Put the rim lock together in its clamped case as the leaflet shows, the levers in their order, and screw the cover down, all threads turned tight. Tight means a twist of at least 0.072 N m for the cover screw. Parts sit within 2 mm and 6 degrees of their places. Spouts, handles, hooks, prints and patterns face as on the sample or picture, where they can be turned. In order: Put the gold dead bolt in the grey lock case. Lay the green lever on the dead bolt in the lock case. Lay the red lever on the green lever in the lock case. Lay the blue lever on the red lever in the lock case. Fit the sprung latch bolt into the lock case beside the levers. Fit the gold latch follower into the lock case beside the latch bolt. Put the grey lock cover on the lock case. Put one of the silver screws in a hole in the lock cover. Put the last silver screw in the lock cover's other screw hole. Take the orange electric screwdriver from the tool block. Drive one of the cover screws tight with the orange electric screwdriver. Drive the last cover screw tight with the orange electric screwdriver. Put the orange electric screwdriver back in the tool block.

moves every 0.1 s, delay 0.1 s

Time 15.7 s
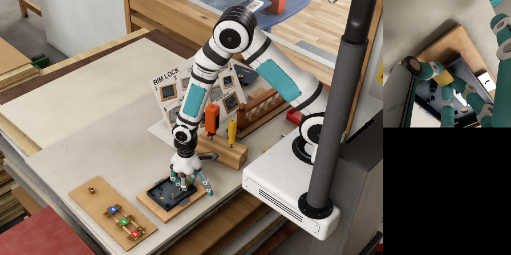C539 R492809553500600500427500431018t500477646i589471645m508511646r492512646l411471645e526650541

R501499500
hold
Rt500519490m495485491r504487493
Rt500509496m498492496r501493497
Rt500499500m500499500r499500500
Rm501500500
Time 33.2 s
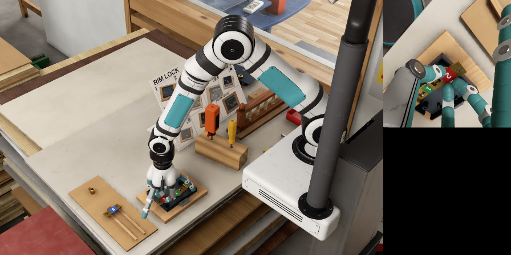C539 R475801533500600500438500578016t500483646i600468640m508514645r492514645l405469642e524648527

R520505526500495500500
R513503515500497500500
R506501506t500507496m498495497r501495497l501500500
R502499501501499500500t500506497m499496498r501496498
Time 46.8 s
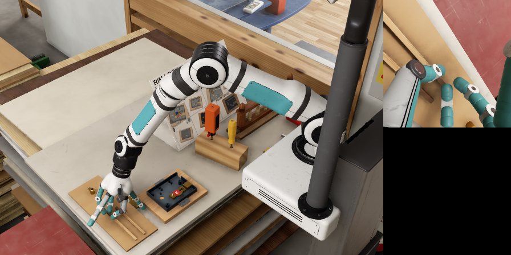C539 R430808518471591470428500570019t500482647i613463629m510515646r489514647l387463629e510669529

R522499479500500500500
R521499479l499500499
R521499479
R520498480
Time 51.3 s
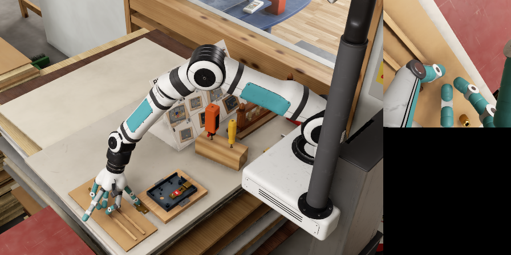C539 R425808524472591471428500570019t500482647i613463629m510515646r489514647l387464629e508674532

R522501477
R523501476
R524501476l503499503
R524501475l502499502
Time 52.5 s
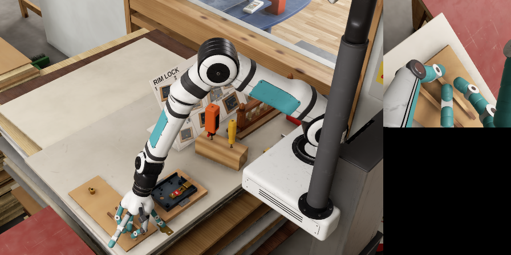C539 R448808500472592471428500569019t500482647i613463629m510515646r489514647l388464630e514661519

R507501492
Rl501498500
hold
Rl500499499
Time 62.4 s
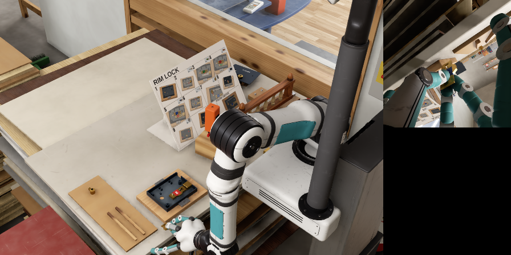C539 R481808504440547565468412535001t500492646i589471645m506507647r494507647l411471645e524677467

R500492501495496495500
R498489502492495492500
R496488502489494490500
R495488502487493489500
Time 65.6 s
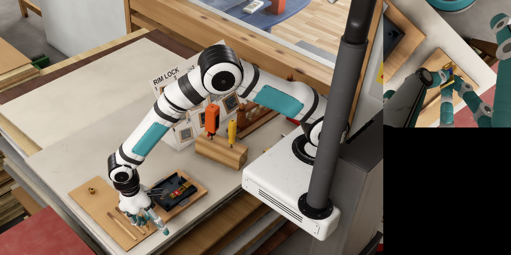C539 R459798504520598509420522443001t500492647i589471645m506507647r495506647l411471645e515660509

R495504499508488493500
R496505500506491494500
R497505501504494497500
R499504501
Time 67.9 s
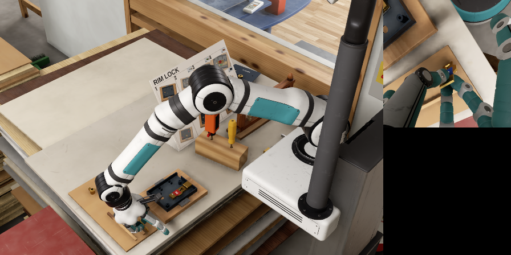C539 R456804505527593524434536434001t500491647i589471645m507506647r495506647l411471645e510671504

hold
Rt500504498m496496498r505494496
Rt500501500m500501500r500501500
Rt500499500
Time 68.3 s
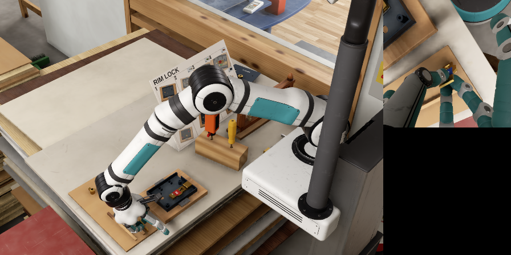C539 R456804505527593524434536434002t500491647i589471645m507507647r494506647l411471645e510671504

Rm501501499
Rt500499499r500500499
Rt500499499i502500499m501501499r500501499l498499499
Rt500497500m501502500r498503500
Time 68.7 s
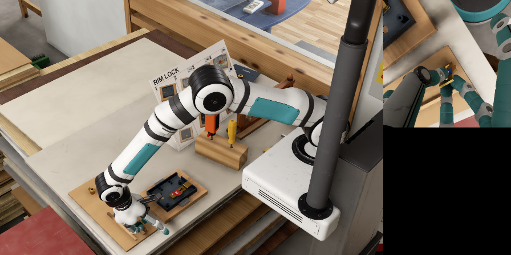C539 R456804505527593524434536434006t500489647i589471645m508508646r493508647l411471645e510671504

Rt500497500
Rt500498500i509497496m500501500r499503500l491497495
Ri510496494l489497494
R500500498i510496494l490497494
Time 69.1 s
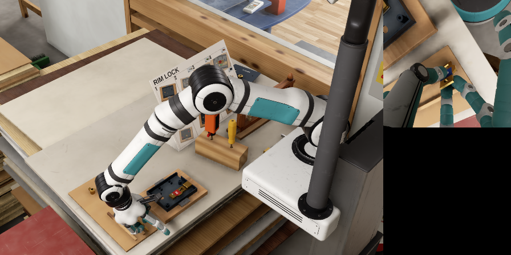C539 R456804505527593524434536434010t500486647i595469642m509510646r492510647l406469642e510671504

R497500495i506498496l494498496
R494501493
R493501492
R493502492
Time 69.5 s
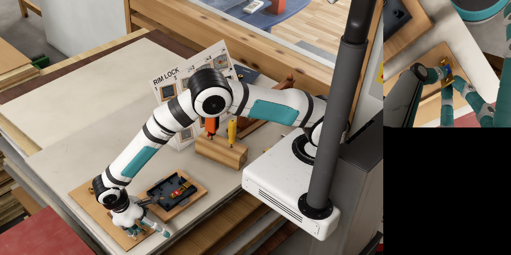C539 R454804502527593524434536434011t500486647i602467638m509510646r492511647l398467637e509674502

R494502493
R493501493
R494500493
R494499493
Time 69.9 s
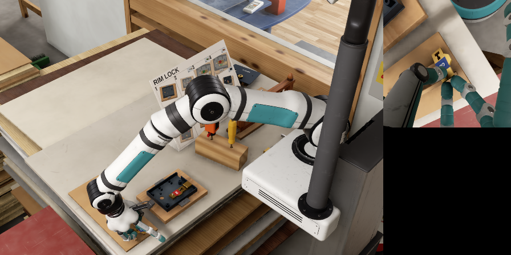C539 R451805499527593524434536434011t500486647i602467638m509510646r492511647l398467637e508677501

R494498493i505498496m499501500l495498497
R496498495498497500500t500497500i508498494m501504501r498503500l494498496
R500498498496491500500t500493500i508498494m504507501r496505500l493498494
R504498502493483500500t500491500i506498495m506508500r494508500l495498495
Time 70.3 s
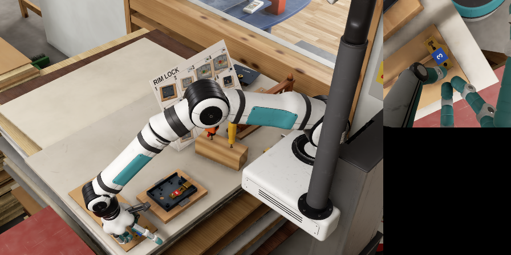C539 R448805497526594523436535431014t500485647i607465634m509512647r491512647l393465634e507679500

R507498504489474499500t500489500m507509500r493509500l495499496
R507497504487468499500t500492500i502499498m505508500r495508500
R508497505487465500500t500495500l499500499
R508498505488464501500i501500499
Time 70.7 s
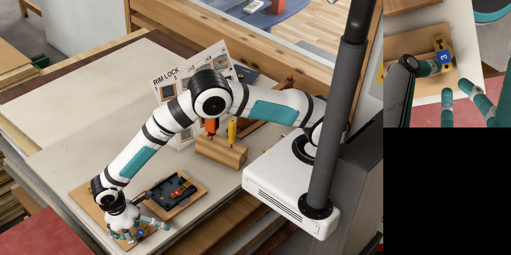C539 R450805498519597517469523408037t500473647i612464630m515521647r485521647l387464629e509673502

R508498505489464502500m501501500r499501500
R507498504490464503500
R508497505490463503500
R508497505491464503500
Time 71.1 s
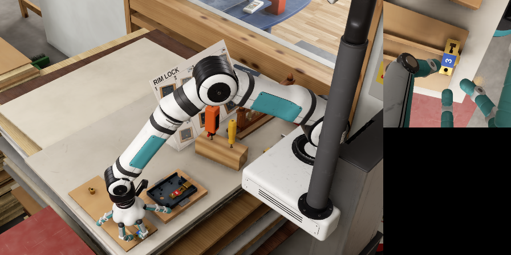C539 R452805500510599509521507402040t500472647i612464629m516523647r484523647l388464629e512666505

R508497505493465504500
R507497504494469505500
R505496503496477504500
R504497501498486502500
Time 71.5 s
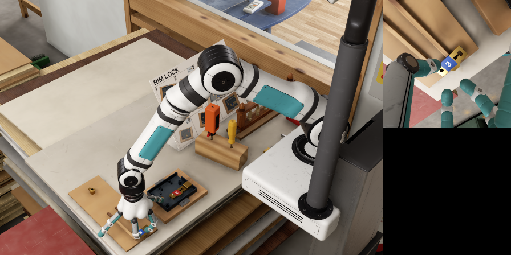C539 R455803502501600501566500425040t500472647i613464629m516523647r483523647l388464629e516659509

R502498500499494501500
hold
R502499500500500500500
R502499500
R503504502500499500500t500502499m499499499r501499499
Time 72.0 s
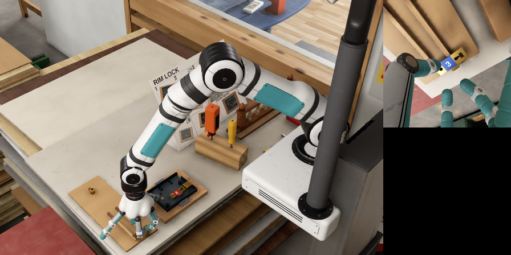C539 R455803502500600500570500429040t500472647i613464629m516523647r483523647l388464629e516659510

R506512504500497500500t500505498i498501502m497496498r503496498l502500502
R507517505500496500500t500501500i501500500m500499500r500499500l499500500
R504516503t500503499i499500501m499498499r502498499l501500501
R501511501t500505498i495501504m497496498r503496498l506502505
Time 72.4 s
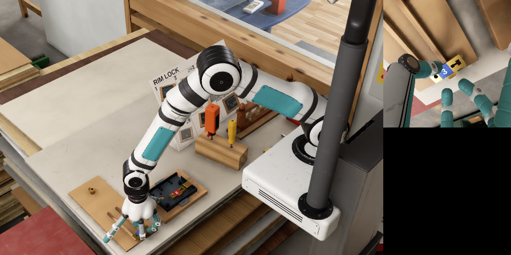C539 R456810504500600500573500432035t500475646i613464629m515521646r485521646l388464630e514662510

Rt500507497i494502505m496495498r504495498l506502505
R502500500t500504499i494502505m497497499r502497499l506502505
Rt500496502i504499496m502503502r498503502l495498496
Rt500498503m501501502r499501502
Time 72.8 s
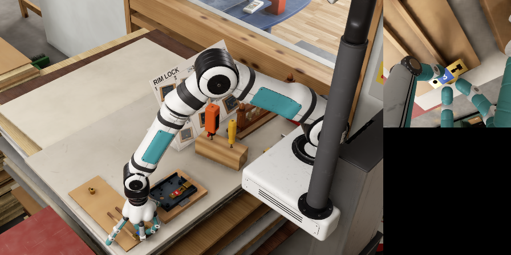C539 R456811503500600500573500431024t500481644i607465634m512517644r488517644l394466635e513663510

Rt500500502m500500502r500500502
Rt500503501i503499498m499498501r502498501
Rt500504500m498497500r502497500
Rt500504500m497496500r503496500
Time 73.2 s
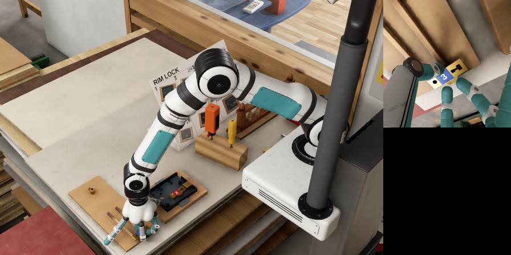C539 R456811504500600500573500431026t500480646i614463628m513518647r488518647l387463629e513663510

Rt500505500m497496500r503496500
Rt500502500m501500500r503496500
Rt500499500m501501500r503496500
Rr503496500
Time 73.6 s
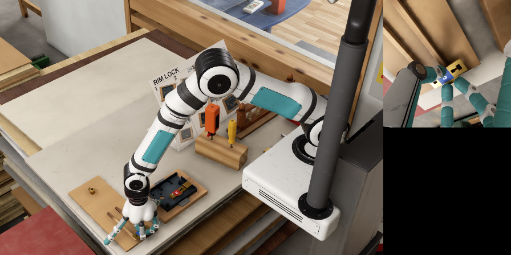C539 R456811504500600500573500431019t500484647i613463629m511515647r490514647l387463629e513663510

Rr503495500
Rr503495500
Rr504494499
Rr504494499
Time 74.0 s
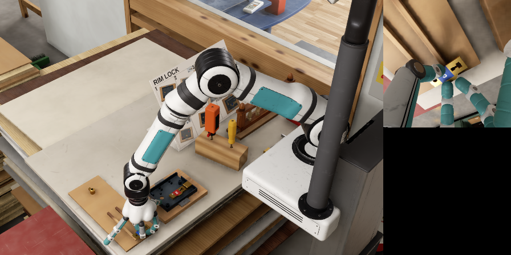C539 R456811503500600500573500431018t500482647i613463629m512516647r493511648l387463629e513663510

Rr505492501
Rt500502499m498498499r503496498
Rt500507497i498501502m496495497r502496495l502501502
Rt500510495i494502505m495493496r503495492l505502505
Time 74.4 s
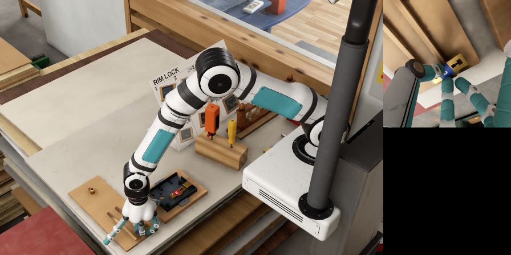C539 R456810503500600500573500431014t500481647i613463629m511516647r497506649l387463629e513663510

Ri493502506l508503507
R500500498i494502505l508502506
R499499496i494502505l507502505
R498499495i494502505l506502505
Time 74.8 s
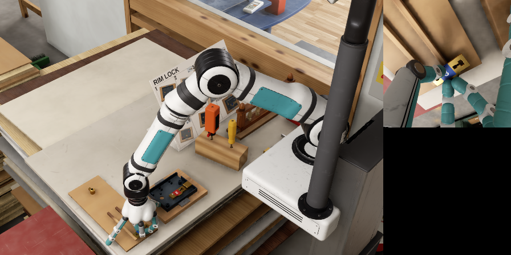C539 R456811503500600500573500431011t500483646i606466635m509511644r496508646l396466637e513663510

R498499495i495502504r504492496l505502504
R499499497t500503497i499500500m500501500r500497497l501500500
Rt500495500i505498496m504507502r493506500l493498495
R501499500t500490501i511496491m507510503r489512500l491497493
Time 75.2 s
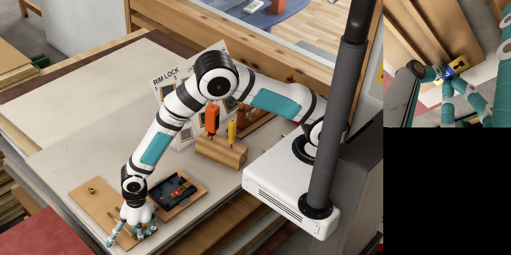C539 R455811501500600500573500431011t500484645i601467639m509511644r495509646l401468640e513664509

Rt500489502m506510502r489513501l490497492
Rt500493501i506498495m505508502
Ri503499497m502503500r497505500
Rl496499496
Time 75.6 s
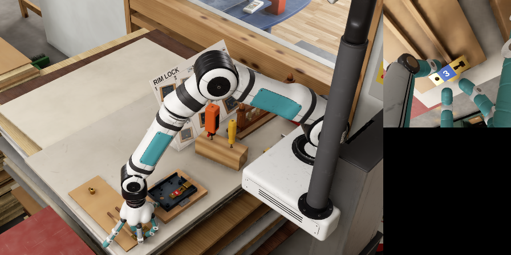C539 R455811501500600500573500431038t500473647i611464631m516522647r484521647l391465633e513664509

hold
R501501500i503499497l496499496
R501504500i503499497l496499496
R502505500
R502503500
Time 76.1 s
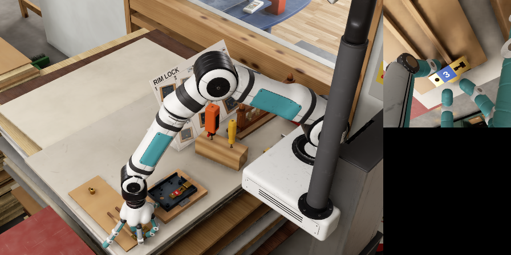C539 R455812501500600500573500431038t500473647i612464630m516522646r484522646l391465633e512665509

hold
hold
R501499500
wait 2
R502499501
R503499503t500502500i501500499m499499500r500499500l496498496
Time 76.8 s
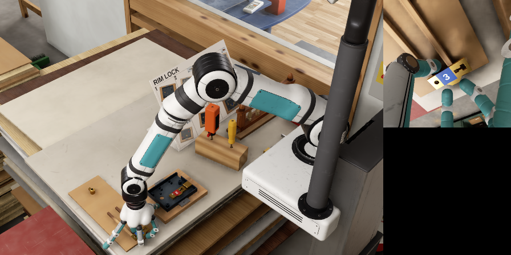C539 R455813501500600500573500431038t500473647i612464630m516522646r484522646l391465633e512666509

R503499503t500503499r501499499
R503499503t500506497i499500501m497496498r503496498l498499498
Rt500501500i502499498m499500500r500500501l497499497
Rt500502499i501500499m499498499r501498499l498499498
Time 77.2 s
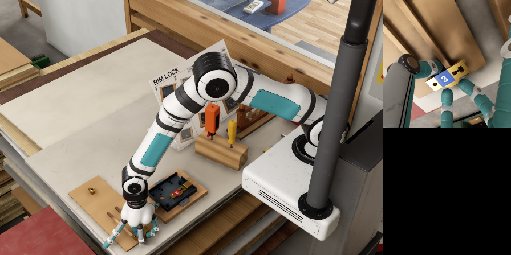C539 R455813502500600500573500431034t500476646i611464631m515521646r485521646l390464632e512665509

Rt500498502i502499498m501501501r499501501l497499497
Rt500502501m499498501r501498501
Rt500502501m498498501r502498501
Rt500505500i501500499m498497500r502497500
Rt500505500m497496500r503496500
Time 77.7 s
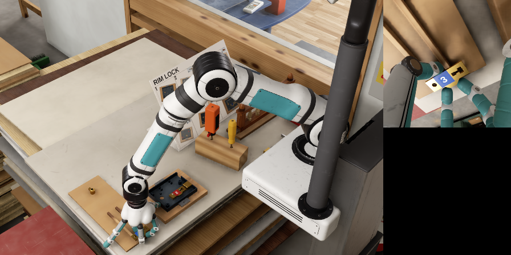C539 R455813503500600500573500431030t500478647i612463630m514519647r486519647l390464632e512665510

Rt500499500m500499500r503496500
Rt500499500r503496500
Rt500504498m498497498r501498499
Rt500510496i499500500m495494497r502497497l500500499
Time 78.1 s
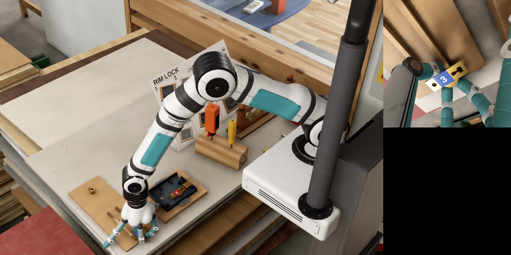C539 R455813503500600500573500431027t500478647i611464631m514518647r489516647l390464632e512665510

Rt500511496i496501504m494493497r503496497l504501503
Ri494502505l506502505
Ri494502505m495492496r504495497l505502504
Ri495502504l503501502
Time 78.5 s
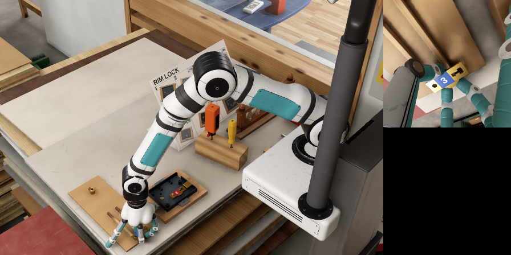C539 R455813503500600500573500431025t500481647i605466636m513518647r488516647l398467639e512665510

Ri495502504
hold
Rl498500499
hold
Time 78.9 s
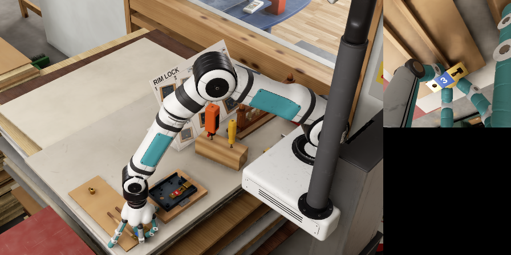C539 R455813503500600500573500431025t500481647i601467639m513518647r488516646l403468642e512665510

hold
R501491500
R503483502
R510476512
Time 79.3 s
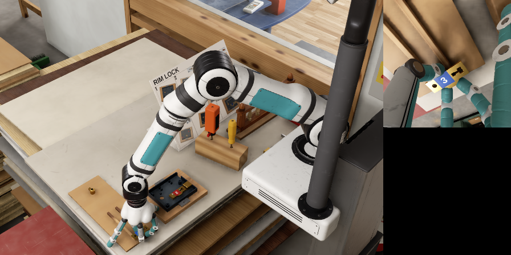C539 R455811503500600500573500431025t500480647i600468640m513518647r488516646l400468640e512665510

R518474523
R527476537500501500500
R534481546500502500500
R538486552500502500500
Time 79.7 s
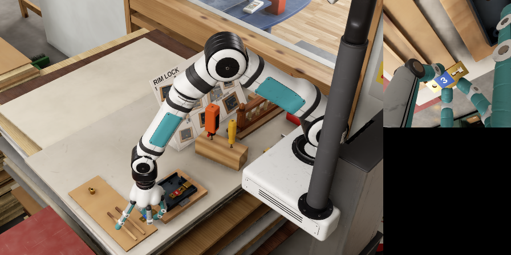C539 R464801515500600500572500431025t500480647i600468640m513518647r488516646l400468640e519654515

R539491552t500509495r505495497
R538498551501501500500t500510494m494491494r505494496
R535504547501502500500t500511494m493490494r506493496
R526511534
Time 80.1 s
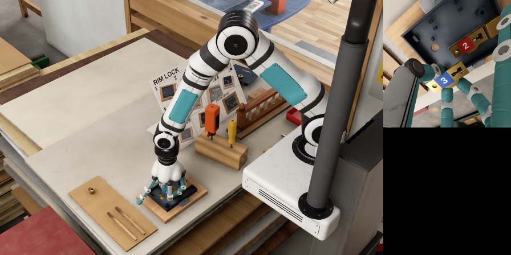C539 R479799537499600500571501429025t500481646i600468640m513518647r488516646l400468640e526647528

R516514520
R508510508
hold
R502499500
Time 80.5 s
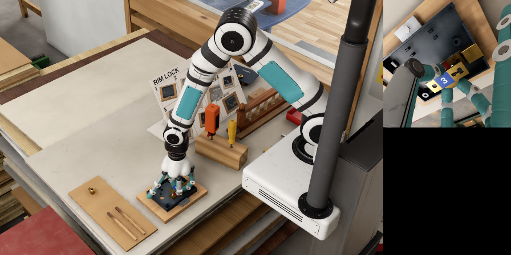C539 R484804545500600500570501429025t500481646i600468640m513518647r489516646l400468640e526648534

hold
R501500500
R501504500501501499500
R501508500
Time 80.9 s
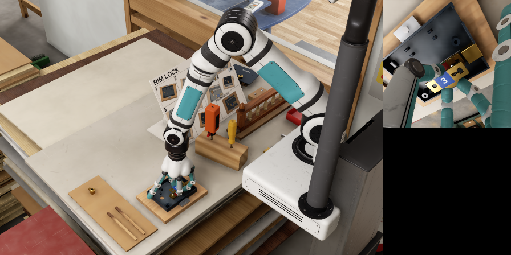C539 R484804545500600501570501428025t500481646i600468640m513518647r489516646l400468640e526648534

R500509500500501499500
R500507500
R502506500
R502506500
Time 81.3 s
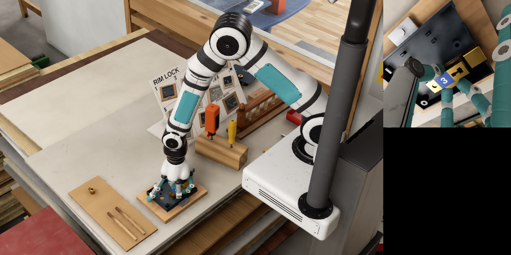C539 R484808545501600501569500428025t500481646i600468640m513518647r489516646l400468640e523651535

hold
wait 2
R502500500
Rt500508496m494493496r505495497
Rt500503499m498498499r502498499
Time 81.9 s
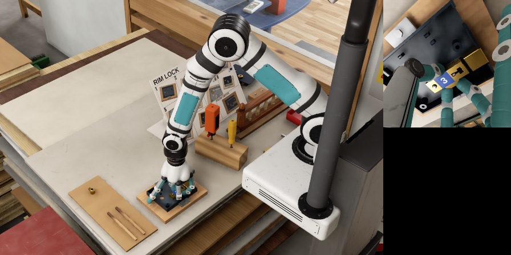C539 R484809545501600501569500428024t500481646i600468640m513518647r489516646l400468640e522653535

R501500500t500499500m500501500r500501500
Rm501501500
Rt500500499m501501500r499501500
Rt500500499m501502500r499501500
Rt500498499m502503500r498502499
R502500500t500498500r498503500
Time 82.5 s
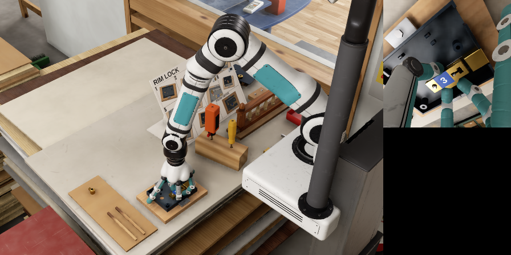C539 R484809545501600501569500428028t500478646i600468640m514518646r487517646l400468640e522653535

Rm503504501
Rm503504501
R501499500m503505502r498503501
R501497500
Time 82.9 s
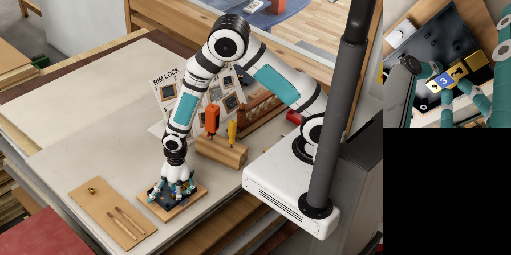C539 R484809545501600501569500428030t500477646i600468640m514519646r487518646l400468640e522653535

R502495500m503505502r499503501
R502490500r500501500
R501484500t500501500i513496489m499500500r501499500l487495489
R501475500500501501500m498498499r500499500
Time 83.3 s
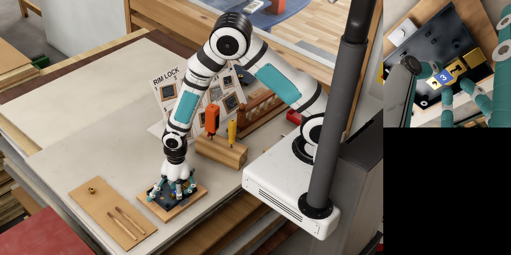C539 R484806545501600501569500428035t500477646i602467639m517523648r486520646l398467638e524650534

R504467500500503500500t500504499i510497491m496495498r502497499l490497492
R509454499500510500500t500501500i506498494m498498499r500499500l495499496
R516445497500518500500m499499500
R524444498500527500500t500503499i504499497m498498499r502498499l500500499
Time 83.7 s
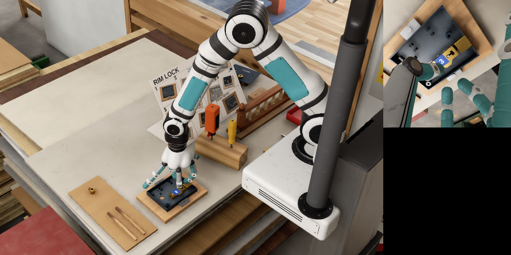C539 R486791545501600501561500421029t500479646i608465633m514519646r486519646l388464630e533642533

R530450500500534500500t500500501i504498496m500499500r500500501l499499499
R533459503500537500500t500501500r500500501
R534467507500538500500t500503499i501499499m498497499r502497499l499499499
R535474512500538500500t500499500i501500499m499499501r501499500l498500498
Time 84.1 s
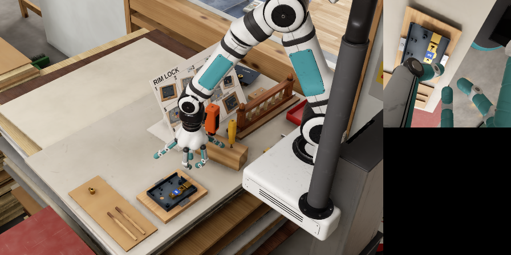C539 R500770546500600501509501400027t500481646i612463630m514518646r487518647l388463630e559626528

R536478517500538500500l499500499
R539482523500537499500m500500501
R541485528500537499500i503499497l498499498
R544488533500538500500
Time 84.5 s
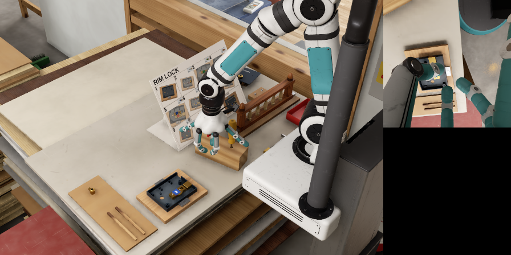C539 R514762553501600500462501408027t500479646i610464632m513517647r488517647l389464631e572622526

R546490536501538500500
R549493539501537499500i502499498l499500499
R550496541500537499500
R550499542500537500500
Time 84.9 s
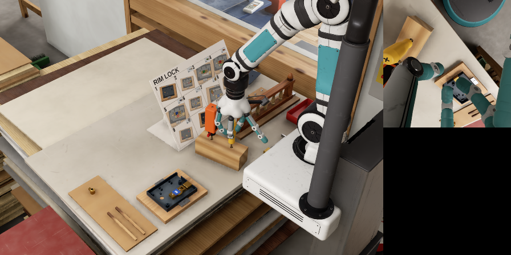C539 R536759571500600500415500448027t500479646i613463629m513517647r488517647l388464630e584621523

R549502542501538500500
R547505540501538499500l498499498
R544508538501537499500
R540513536500537499500
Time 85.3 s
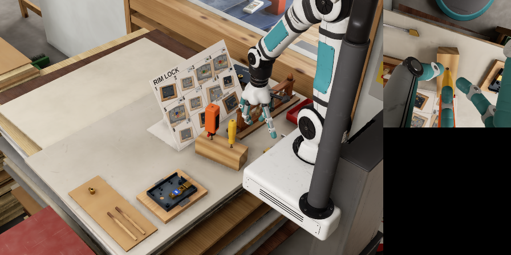C539 R553760586499600500400499494027t500479646i613463629m513517647r488517647l388464630e585621526

R535519534500537499500l500500499
R529528534501537499500
R524538532501536499500
R517550526500530499500
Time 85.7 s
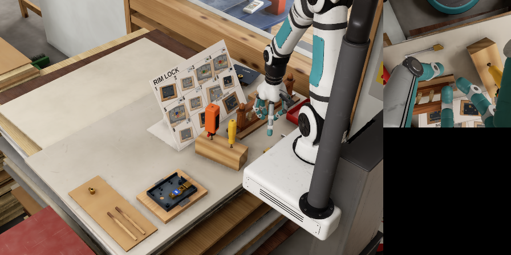C539 R566769600500600499412500547027t500479646i613463629m513517647r488517647l388464629e582623540

R511558519500521500500l500500501
R505562510501511500500
R502560503l500500501
R500548500
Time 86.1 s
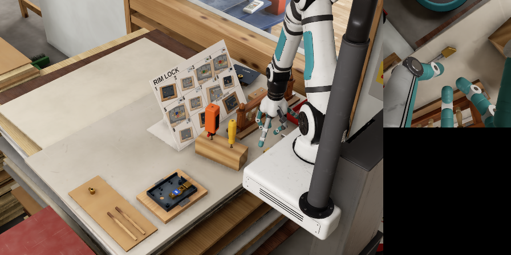C539 R570793607500600499428501569027t500479646i613463629m513517647r488517647l387463629e579635566

R500534499
R500517499l499500499
hold
hold
